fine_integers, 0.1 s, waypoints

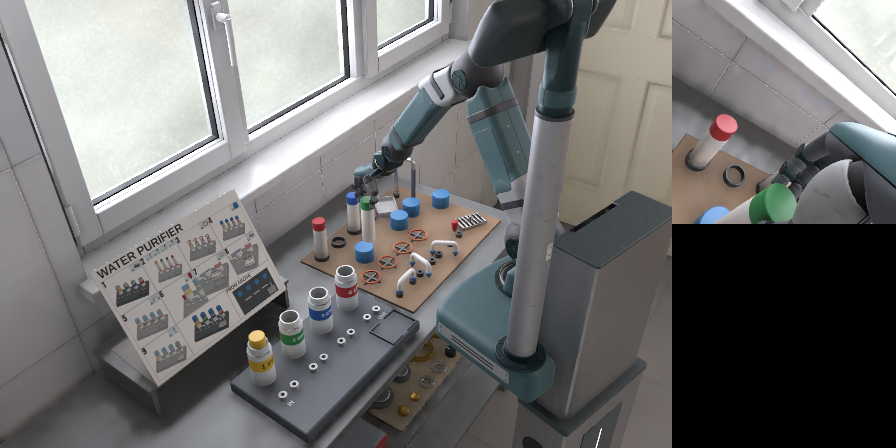R 604 -16 222, 1 0 -100, 100 -6 1, 29, tips 15 25 124, 21 69 125, 4 69 125. Base. Camera -541 889 1166, 67 -47 -57, -61 -79 -6
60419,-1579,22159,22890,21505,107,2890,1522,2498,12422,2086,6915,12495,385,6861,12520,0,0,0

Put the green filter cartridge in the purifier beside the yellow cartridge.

57570,1346,23951,22529,21880,17,1492,1630,4384,11927,2019,5733,12199,440,6155,12306,15,0,-7
